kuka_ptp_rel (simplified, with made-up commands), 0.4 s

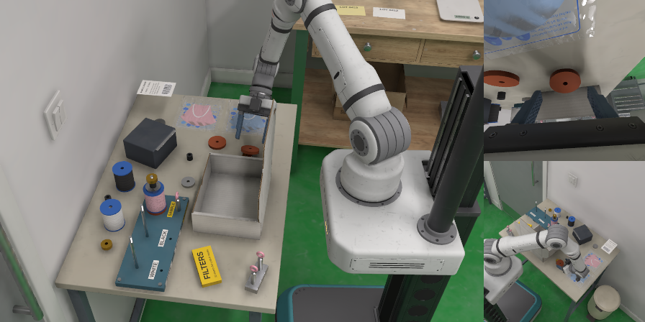R joints 60 53 105 35 65 17, 358 -287 47, 19 72 -66, -97 26 1, 72. Torso joints 596. Base. Camera 361 985 1182, 1 -72 -70, -100 -2 0

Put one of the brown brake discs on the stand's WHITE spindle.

PTP_REL {A1 0.31, A2 0.44, A3 0.02, A4 0.67, A5 -0.21, A6 -0.09}
